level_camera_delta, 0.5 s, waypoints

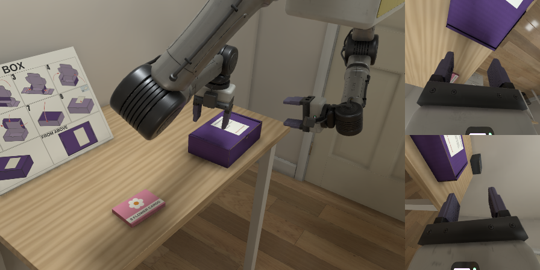R 286 487 990, -83 18 53, -15 -98 10, 60. L 45 460 874, -6 100 5, 95 7 -32, 69. Base. Camera 1408, 2 51 86, 100 -5 0

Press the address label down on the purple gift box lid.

R500500500500500500500 L469481460501490501501 B500500500
